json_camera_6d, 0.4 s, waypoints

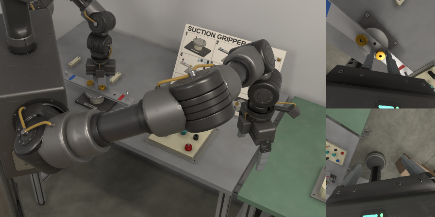R 226 105 1232, -3 74 67, 26 65 -71, 110. L -243 -89 1907, -3 75 67, 100 4 1, 34. Base. Camera 1311, 3 -74 -67
{"right": {"position": [0.226, 0.105, 1.232], "rotation": [0.964, -0.150, 0.217, 0.262, 0.651, -0.712], "gripper": 0.110}, "left": {"position": [-0.243, -0.089, 1.907], "rotation": [0.015, -0.666, 0.746, 0.999, 0.035, 0.012], "gripper": 0.034}, "base": [0.000, 0.000, 0.000]}

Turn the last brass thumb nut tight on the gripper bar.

{"right": {"position": [0.226, 0.105, 1.232], "rotation": [0.964, -0.151, 0.217, 0.262, 0.651, -0.712], "gripper": 0.110}, "left": {"position": [-0.243, -0.088, 1.907], "rotation": [-0.606, -0.545, 0.580, 0.795, -0.384, 0.469], "gripper": 0.034}, "base": [0.000, 0.000, 0.000]}
